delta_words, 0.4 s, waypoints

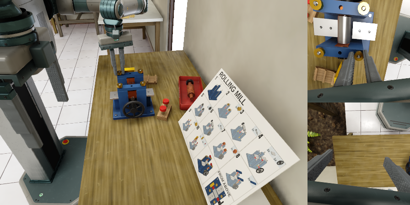R -220 285 316, 0 100 0, 2 0 100, 128. L -154 445 789, 0 100 0, -92 0 -38, 22. Base. Camera 1424, 0 62 79, 100 0 0

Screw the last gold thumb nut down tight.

R right 0 tipaway 0 L near 1 ccw 19 open 15 B500500500
